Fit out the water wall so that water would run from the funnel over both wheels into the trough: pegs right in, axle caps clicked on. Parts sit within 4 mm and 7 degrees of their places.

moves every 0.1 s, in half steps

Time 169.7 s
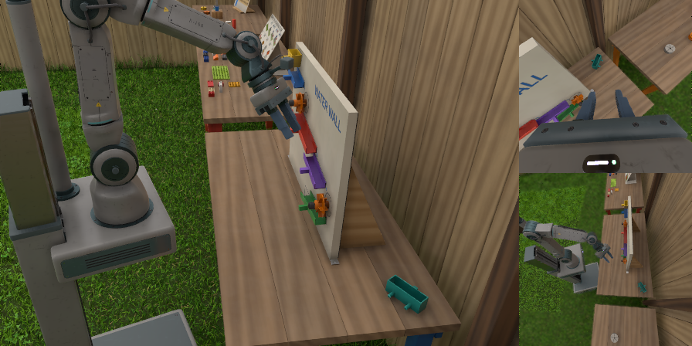C532 R526628507553580471453499412036e412552509

R500500502 B485501444
B487501452
B490501461
B493501472
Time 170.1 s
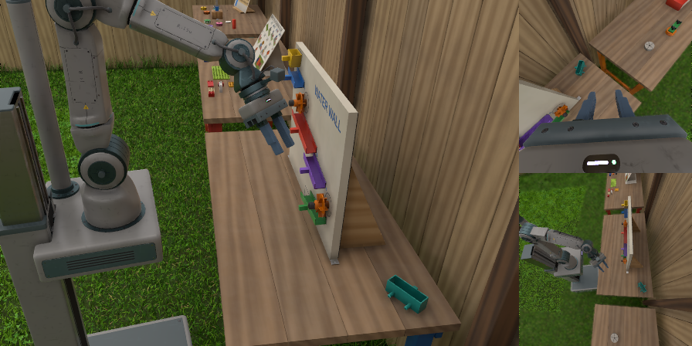C532 R519628485548580463440499420036e408552505

R502502502 B496501485
R502502504 B500501493
B506501489
B513500475
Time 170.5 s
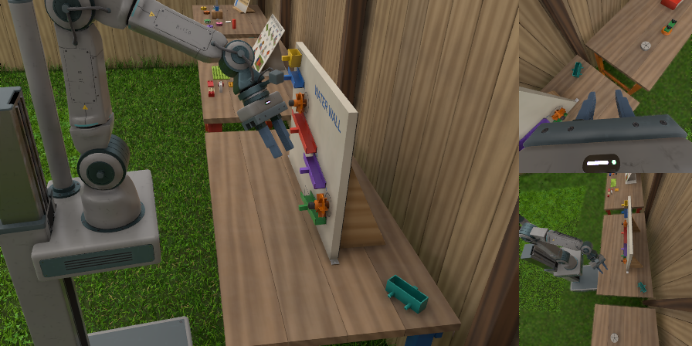C532 R519628482547580462438499421036e408552505

R502500498 B520500457
B526499443
B531498432
R500500498 B535498424
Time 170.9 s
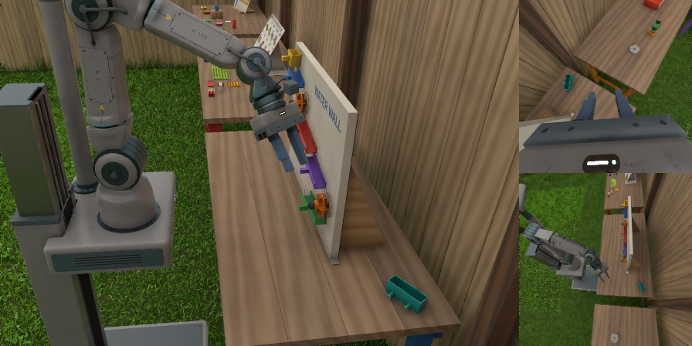C532 R526628464540580455426499433036e418552504

B537497421
B537497421
R500500498 B535497424
B533498432
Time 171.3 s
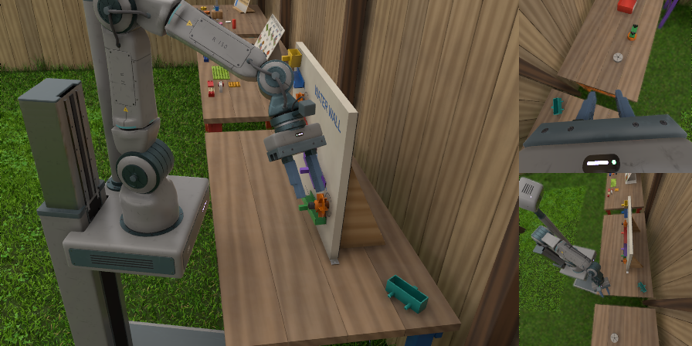C532 R529628437529580447413499451036e433552501

R500500500 B528498441
B523498453
B516499467
R498498502 B508499485
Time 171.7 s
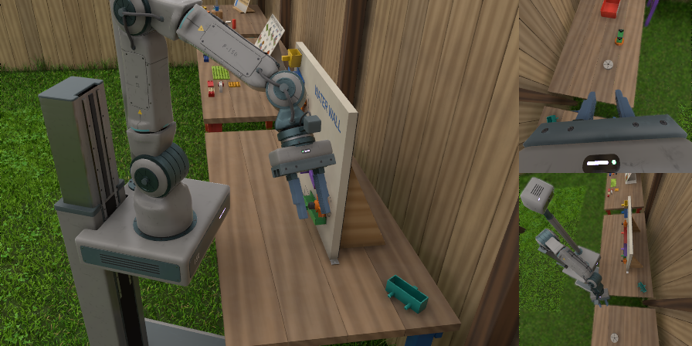C532 R529628422522580444407499462036e443552497

R500498504
hold
hold
hold
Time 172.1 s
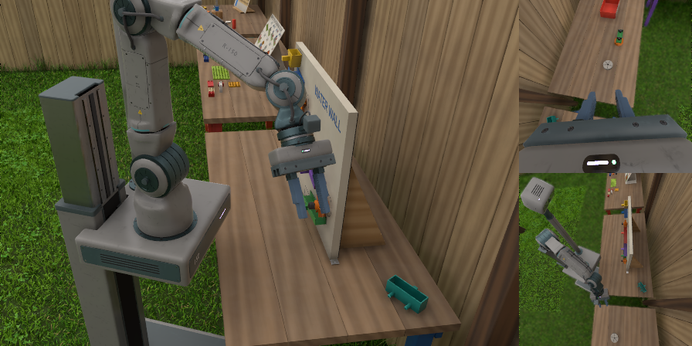C532 R529628423522580444407499462036e443552497

hold
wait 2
B500500500
R504502500
R512506501502502498500
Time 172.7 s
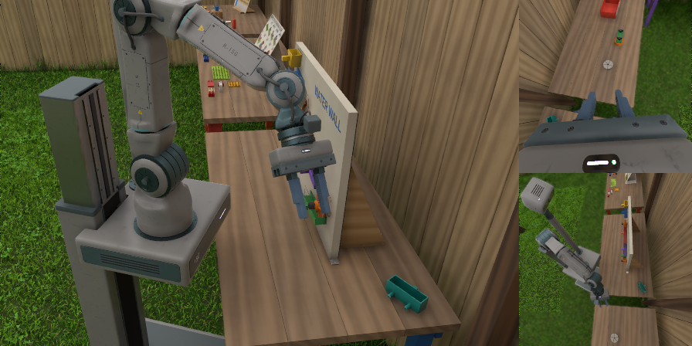C532 R529628423522580444407499462036e443552497

R526510505507504495500
R537516508509508493500
R549522512511510493500
R561530515515512492500
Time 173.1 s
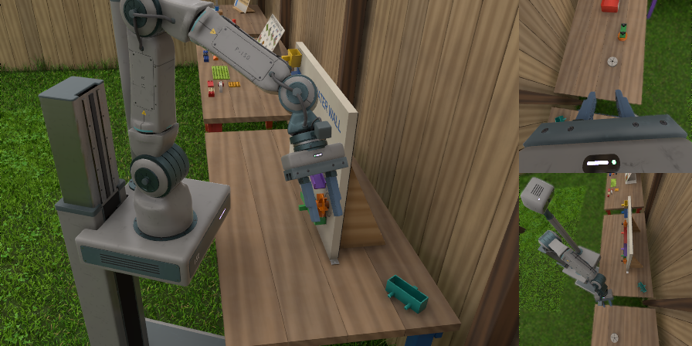C532 R537631425523582448406505467036e450552495

R572536518517514490500
R582544523519518488500
R589554530524520487500
R596562537526522487500
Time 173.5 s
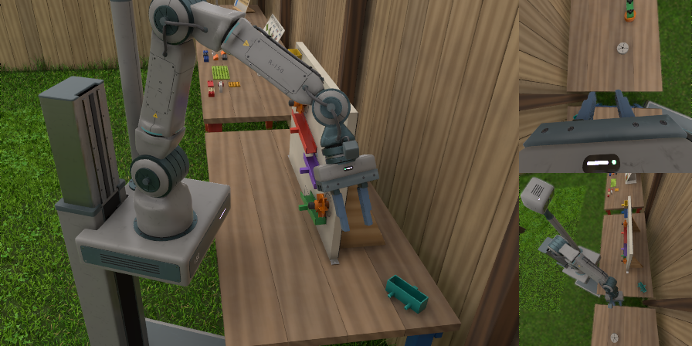C532 R554641430524587457403517481036e466555489

R600570541528524487500
R601578550527524489500
R602586558529526489500
R600594563531530489500e602554489
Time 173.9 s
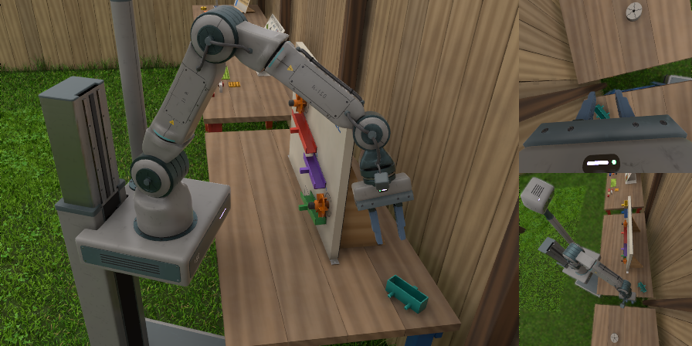C532 R575657440524593471404526504036e486563484

R595600567531532491500
R590604573531532493500
R584608578531532495500
R576608579531532495500
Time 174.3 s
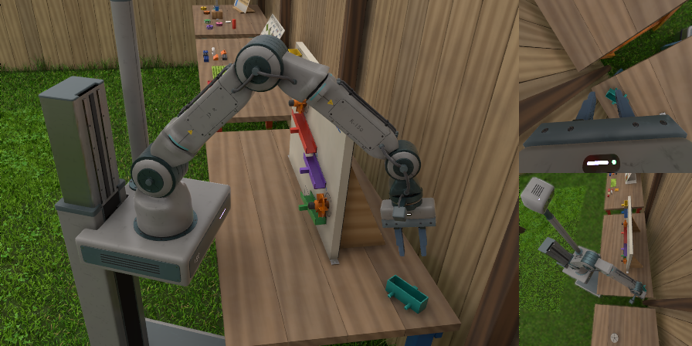C532 R594680455523596487409526533036e507577483

R568608580530532497500
R556604579528532499500e568578508
R546600576528530501500e561578513
R538594571524528503500
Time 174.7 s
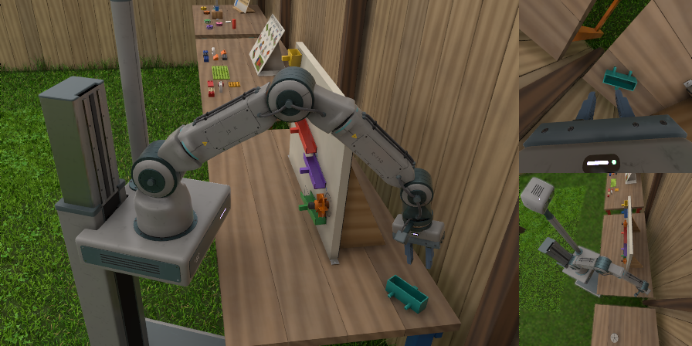C532 R607702473522598502420517558036e522594485

R531586564522526502500
R524576557520524502500
R519566550518520502500
R513554542514516504500
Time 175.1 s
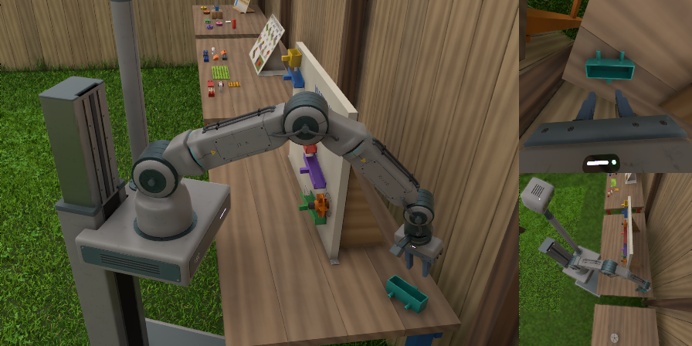C532 R612720485521597512432505573036e530608486

R509542531510512503500
R506528523508510501500
R503516512504506500500
R500506504
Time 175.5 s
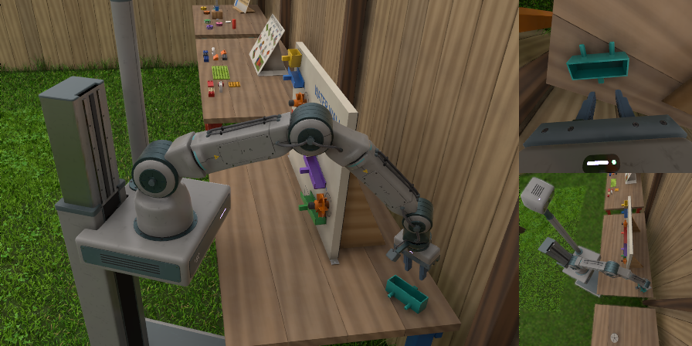C532 R614726490520597516437500578036e533614487

hold
hold
hold
R500500500500500500508
hold
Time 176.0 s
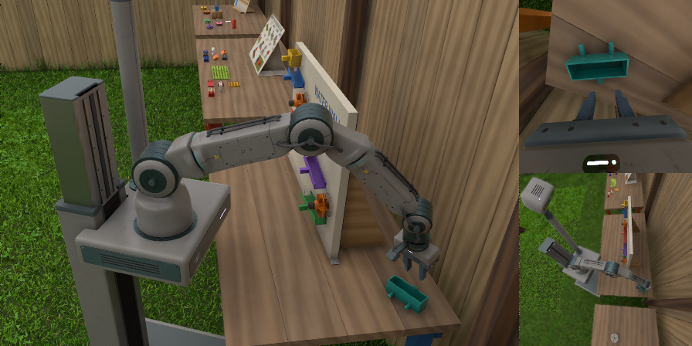C532 R613727490520597516437500578036e533614487

hold
hold
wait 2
R500504498
R501510494
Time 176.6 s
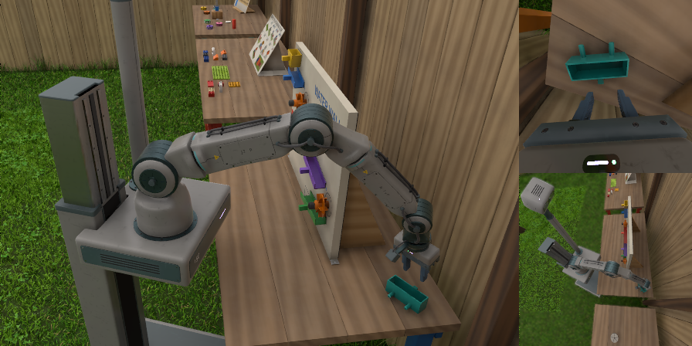C532 R613727490520597516437500578044e533614487

R499522488500502500500
R500536484
R504546486
R505550492
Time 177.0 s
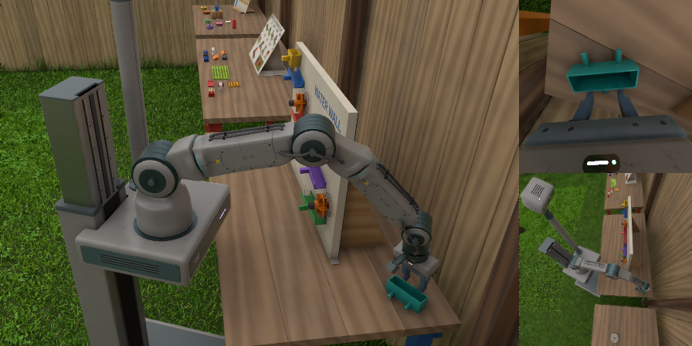C532 R614735487520597516438500578044e534620485

R504544500
R504532502
R502520502
R498518500500502500460
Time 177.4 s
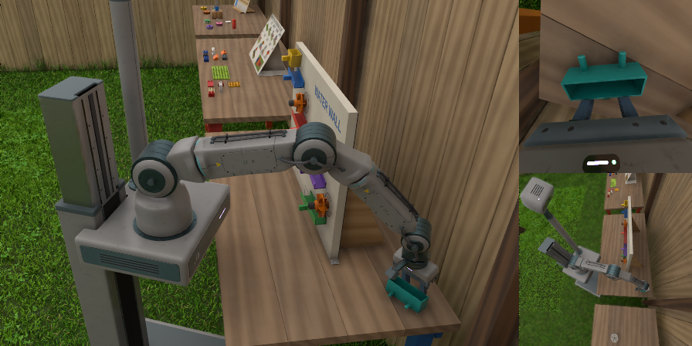C532 R615739488521596516438501578042e536625485

R498518500500500502460
R496520498500500502473
hold
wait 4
R496514500
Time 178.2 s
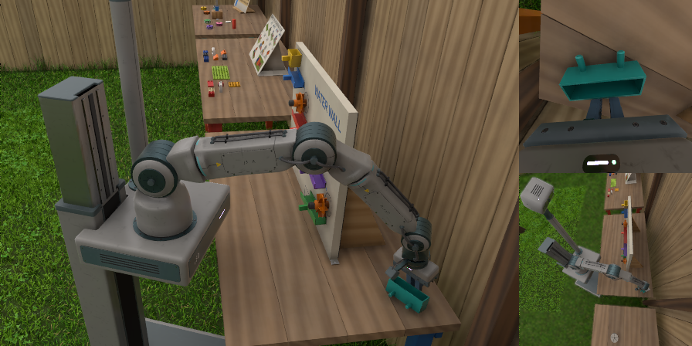C532 R615739488521597516438501578013e536625485

R496508500
R490494501500494500500
R481480504500486500500
R465470508500472500500e487458490
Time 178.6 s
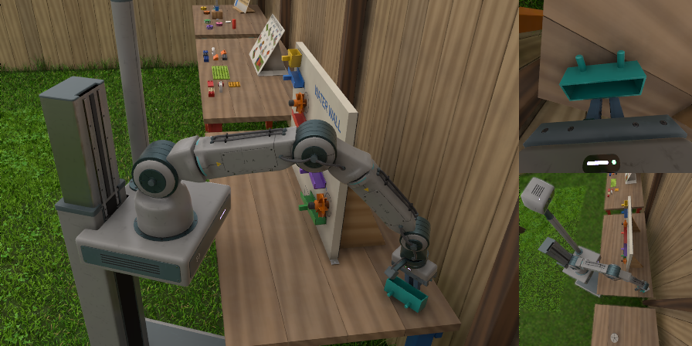C532 R613738488520597516434501575013e535622484

R446474512500456500500
R432484517500442500500
R424494518500434502500
R419498519500430502500
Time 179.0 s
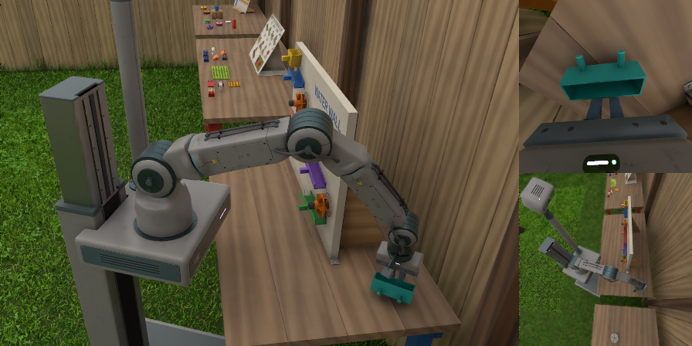C532 R601734491513597522413501550013e531613478

R419500519500430500500
R420500517500430500500
R418502517500430500500
R418500517500430500500
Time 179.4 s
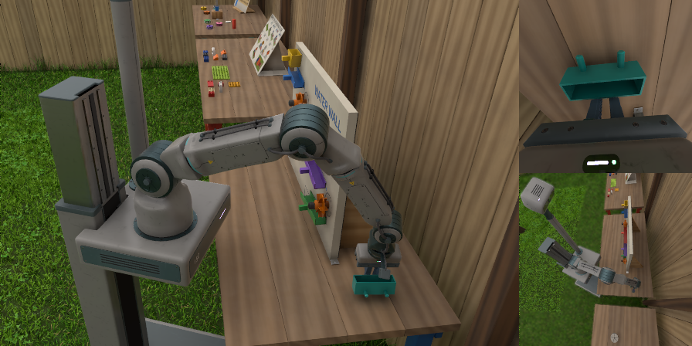C532 R582734495499597526400501494013e527608472

R418500515500430502500
R420500515498430502500
R422502515498432500500
R424504514500436500500
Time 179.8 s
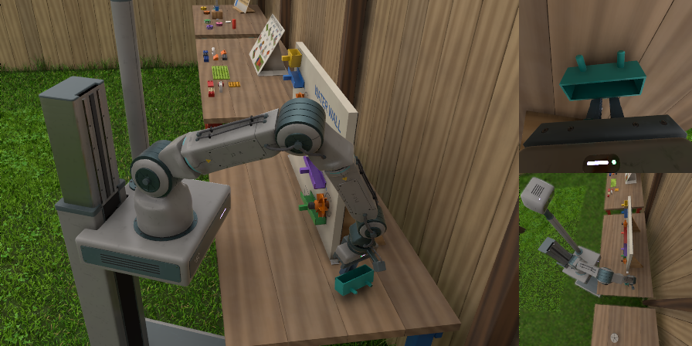C532 R565734499486597521416500445013e525604471

R432510511500442500500e497490510
R451520509500456500500e505502513
R467528506500472502500e511514511
R484530502500486502500e512518503
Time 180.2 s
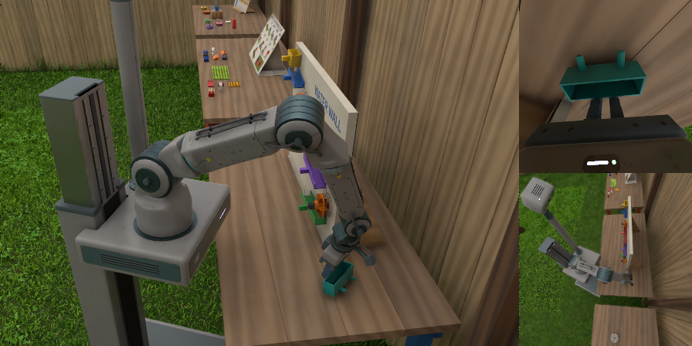C532 R554738501479597516439500421013e525604473

R494524499
R498520500
hold
R498520500
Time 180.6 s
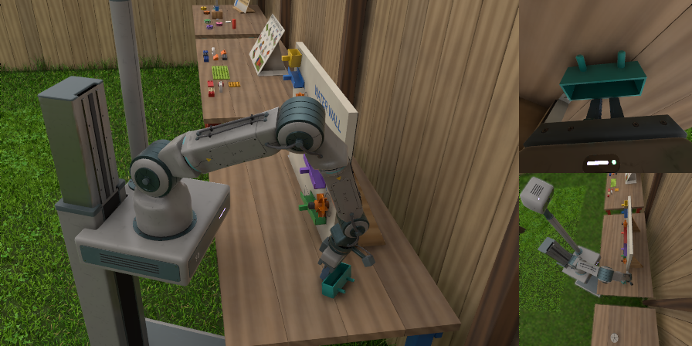C532 R553739501480597515441500419013e526605473

hold
hold
R498520500500500502521
hold
R498520500502502502500
